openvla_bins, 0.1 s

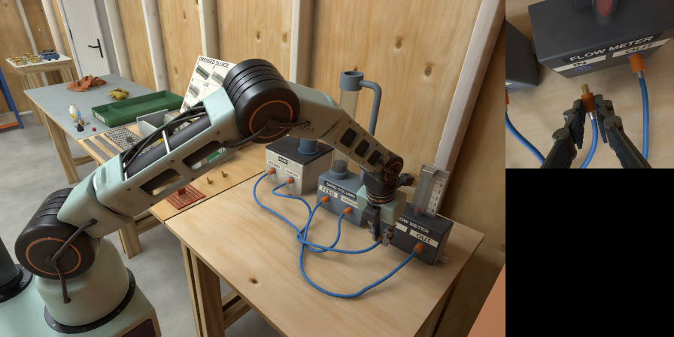R 343 181 874, 27 68 68, 68 36 -64, 17. Base. Camera 670, -2 -86 -50

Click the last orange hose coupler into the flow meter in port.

128 128 128 128 129 129 0 128 128 128
